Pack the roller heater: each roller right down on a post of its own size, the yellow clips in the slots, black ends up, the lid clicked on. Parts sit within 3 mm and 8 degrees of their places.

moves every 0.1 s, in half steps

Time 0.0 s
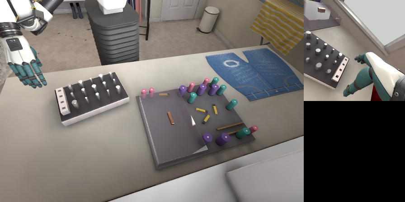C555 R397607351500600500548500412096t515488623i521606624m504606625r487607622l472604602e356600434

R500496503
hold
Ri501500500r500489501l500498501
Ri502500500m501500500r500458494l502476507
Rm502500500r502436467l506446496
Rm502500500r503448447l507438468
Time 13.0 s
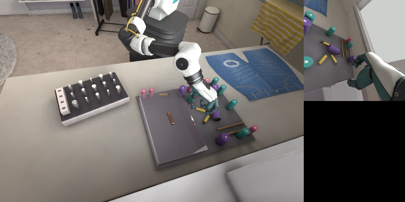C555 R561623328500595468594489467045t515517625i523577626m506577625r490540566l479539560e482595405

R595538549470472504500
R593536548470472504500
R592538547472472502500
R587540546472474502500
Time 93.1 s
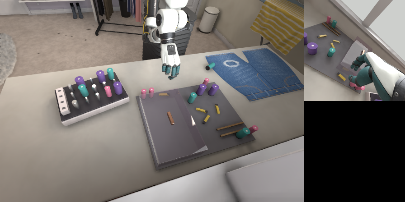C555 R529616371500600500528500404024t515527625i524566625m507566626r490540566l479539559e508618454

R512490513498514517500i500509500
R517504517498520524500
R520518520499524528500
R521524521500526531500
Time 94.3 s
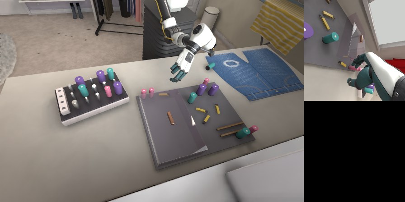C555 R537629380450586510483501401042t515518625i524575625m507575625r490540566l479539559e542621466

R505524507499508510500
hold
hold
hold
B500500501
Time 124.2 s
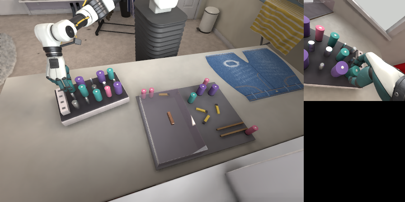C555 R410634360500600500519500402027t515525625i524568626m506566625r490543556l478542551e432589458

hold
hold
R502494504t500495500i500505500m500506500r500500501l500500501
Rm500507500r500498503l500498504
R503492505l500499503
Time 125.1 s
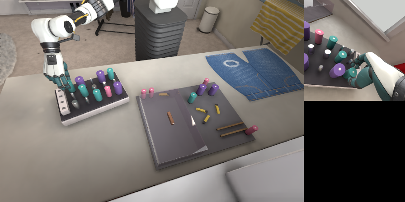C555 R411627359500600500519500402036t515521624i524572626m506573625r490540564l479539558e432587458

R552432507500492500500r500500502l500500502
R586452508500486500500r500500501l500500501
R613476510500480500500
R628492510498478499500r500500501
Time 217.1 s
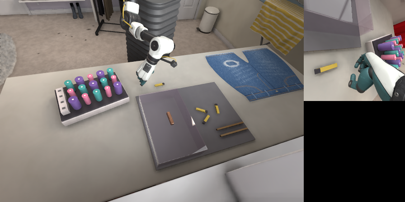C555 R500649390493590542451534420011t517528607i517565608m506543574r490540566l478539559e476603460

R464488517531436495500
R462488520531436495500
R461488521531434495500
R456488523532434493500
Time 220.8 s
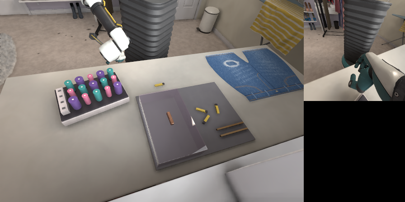C555 R453637411458588521546500589011t517528607i517565608m506543574r490540566l478539559e432549435

B489483565
B488481571
B488480577
B487479582
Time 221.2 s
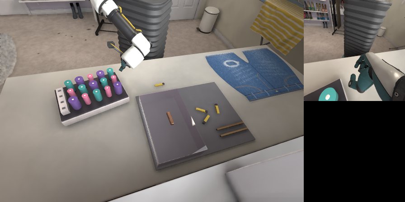C555 R471637400455588512527500596011t517528607i517565608m506543574r490540566l478539559e446549419

B487478584
B486478584
B486479582
B487480580
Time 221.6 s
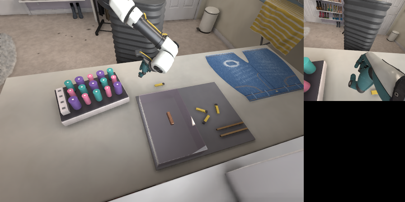C555 R495637391453588501503500600011t517528607i517565608m506543574r490540566l478539559e466548404

B488480576
B488481572
B489484564
B491486555
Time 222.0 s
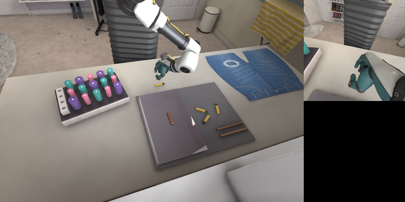C555 R516637388454588492483500599011t517528607i517565608m506543574r490540566l478539559e486548395

B492488546
B494491535
B496494525
B498497514
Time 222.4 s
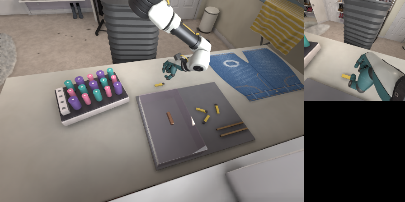C555 R526637388455588488474500597011t517528607i517565608m506543574r490540566l478539559e497548392

hold
hold
hold
hold
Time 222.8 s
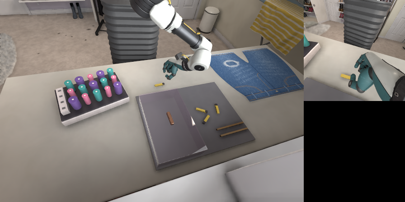C555 R527637389455588487474500596011t517528607i517565608m506543574r490540566l478539559e498548392

hold
hold
hold
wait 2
R497514503500498500500
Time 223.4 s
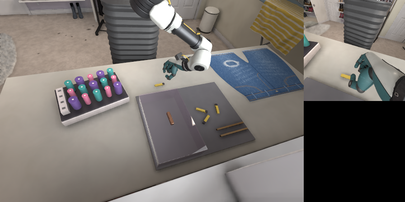C555 R527637389455588487474500596011t517528607i517565608m506543574r490540566l478539559e498548392

R496536502500496500500
R495560503500494500500
R497570503499492502500
R498562506499492502500
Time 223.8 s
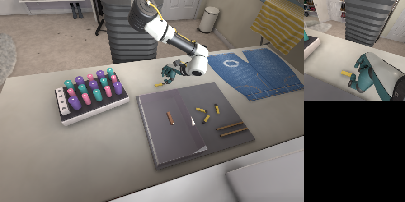C555 R526647388455588486471500596011t517528607i517565608m506543574r490540566l478539559e494566397

R500546506
R499536502
R499534502t500505500i501495500
R499524502
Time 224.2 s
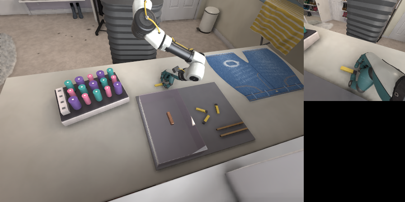C555 R526656389455588485469500595010t517529607i518565608m506543574r490540566l478539559e496578404

R500510503i501495500
Rt500502500i500495500
Ri500495500
Rt499502500i500495500
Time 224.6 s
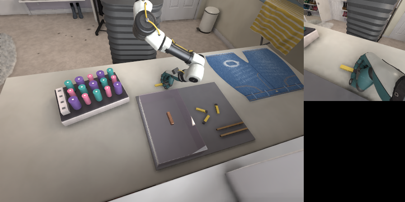C555 R526658389455588485468500595003t518533607i518558608m506543574r490540566l478539559e496580405

Rt499499499i500499499
Rt500501498i501498498m500500499r500500499l500500499
R499490502t500505497i501495497m500500497r500500497l501500497
R499476502t501508496i502492496
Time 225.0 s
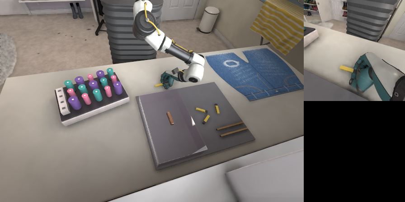C555 R526658389455588485468500595002t518533605i519557607m506543573r490540565l478539558e496580405

R510456503501500496500t501506498i501494497m500500497r500500497
R530442505502502486500t500502499i500497498m500500497r500500497l501500498
R557436510504506474500i500496498m500500497l501500498
R580438514506508466500t500504498i500495497m500500497r500500497l500500498
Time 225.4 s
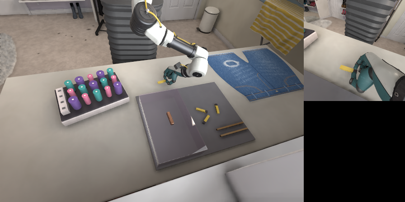C555 R531649389462592486470502595001t518534606i518557608m506543569r490540561l479539555e495568398

R596442517507510461500t500505498i501494497m500500497r500500497l500500498
R605444516508510457500t501506497i502493496m500500497l500500498
R606446514508510457500t501507496i502492495m500500497r500501498l500501498
R606448512508510457500t501508496i502491495m500500497l500501498
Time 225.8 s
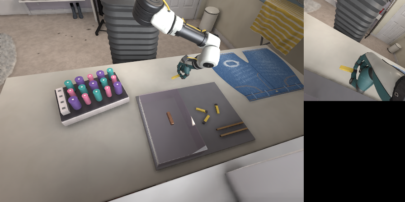C555 R551639392487599492476505597001t518534606i519557607m506543565r490540558l479540553e499555393

R607448510506512456500m500501498r500501499
R604450508506512456500t500510496i501489495r499501499l500501499
R603450506506510456500i501489494m500501499
R602450503508510457500
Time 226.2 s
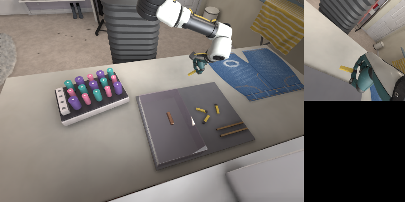C555 R573630394514599496485506599001t518534606i518557608m506544563r490541557l478541551e502551393

R604450502506510456500t501510495r500501499l500501499
R599452501506510456500
R596452498506510456500
R592454494508510457500
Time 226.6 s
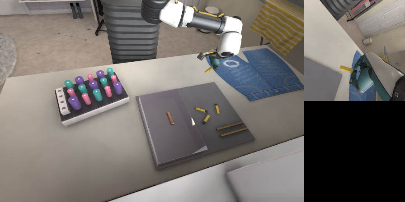C555 R593621393542591499493505600002t518534606i518557608m506545563r490542556l478542551e505554394

R590456493507510458500
R584460491507510458500
R570472492504508464500
R549490492502506473500t501509496i502490495r500501500
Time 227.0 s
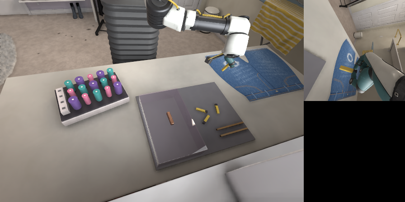C555 R611613391564577500500501600002t518534606i518557608m506545563r490542556l478542551e510560397

R527502497502504483500t501510495i502489494
Rt501506497i501492496
R500498503t501504498i501495497
hold
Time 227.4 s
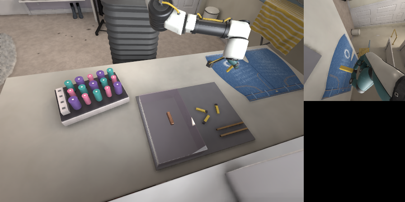C555 R615614390569572499502500600002t518534606i518557608m506545563r490543556l478542551e512563399

hold
B500500497
B498499487
B496498472
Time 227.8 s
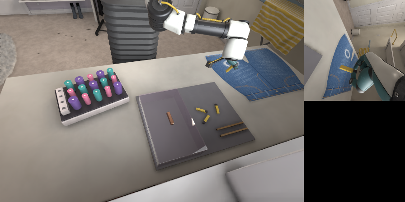C555 R613614389569572498503500600002t518534606i518557608m506545563r490543556l478542551e510563398

B493497456
B491496443
B489495434
B488494427
